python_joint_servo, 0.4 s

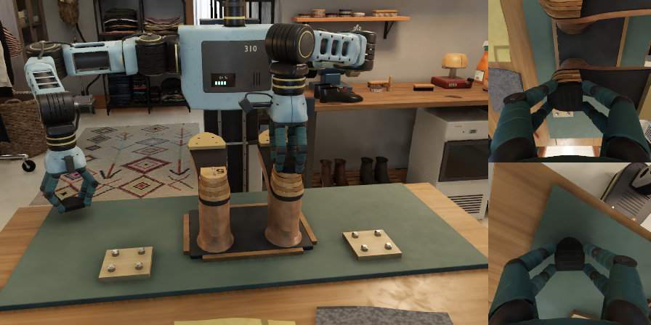R joints 79 89 -90 111 -94 80 85, 389 -423 936, 0 0 -100, -47 88 0, 35, tips 19 -25 130, 19 26 130, -19 28 131, -19 -28 130. L joints 97 8 -85 57 -88 98 -134, 564 38 1079, 1 0 -100, -100 5 -1, 31, tips 19 23 129, 19 -24 130, -19 -32 131, -19 25 130. Torso joints 731. Base. Camera 1311 -145 1383, -92 12 -37, 13 99 0
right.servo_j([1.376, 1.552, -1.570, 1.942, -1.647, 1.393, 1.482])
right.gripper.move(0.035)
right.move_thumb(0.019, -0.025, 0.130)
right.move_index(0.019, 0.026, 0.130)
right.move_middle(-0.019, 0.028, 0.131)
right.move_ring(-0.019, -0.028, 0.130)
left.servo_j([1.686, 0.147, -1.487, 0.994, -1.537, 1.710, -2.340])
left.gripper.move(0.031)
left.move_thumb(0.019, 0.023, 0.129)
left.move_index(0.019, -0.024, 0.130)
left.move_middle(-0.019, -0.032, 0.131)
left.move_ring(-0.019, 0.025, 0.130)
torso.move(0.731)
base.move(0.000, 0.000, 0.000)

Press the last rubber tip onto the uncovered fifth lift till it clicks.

right.servo_j([1.378, 1.545, -1.568, 1.935, -1.645, 1.398, 1.482])
right.gripper.move(0.020)
right.move_thumb(0.019, -0.020, 0.129)
right.move_index(0.019, 0.018, 0.128)
right.move_middle(-0.019, 0.012, 0.127)
right.move_ring(-0.019, -0.015, 0.127)
left.servo_j([1.683, 0.139, -1.488, 0.972, -1.533, 1.713, -2.353])
left.gripper.move(0.016)
left.move_thumb(0.019, -0.010, 0.113)
left.move_index(0.019, 0.023, 0.099)
left.move_middle(-0.019, 0.022, 0.099)
left.move_ring(-0.019, -0.023, 0.098)
torso.move(0.730)
base.move(0.000, 0.000, 0.001)
